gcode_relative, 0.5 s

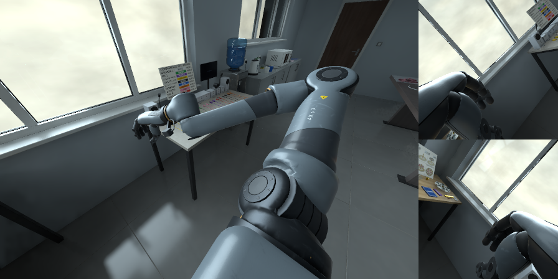R 545 -252 1140, 36 13 -93, 85 35 38, 30, tips 17 24 123, 26 70 125, 6 70 124, -15 70 121. L 548 250 1136, 35 -14 -93, -86 35 -37, 40, tips 17 -19 124, 26 -75 125, 6 -76 125, -15 -75 121. Base. Head -52 38. Camera 101 -68 1457, 49 -62 -62, -79 -62 0

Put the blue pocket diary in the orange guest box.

T2 G91 G1 X0.0 Y0.0 Z0.0 A0.0 B0.0 C0.0 S40.3
M100 (base) 156.6 -0.5 -0.5
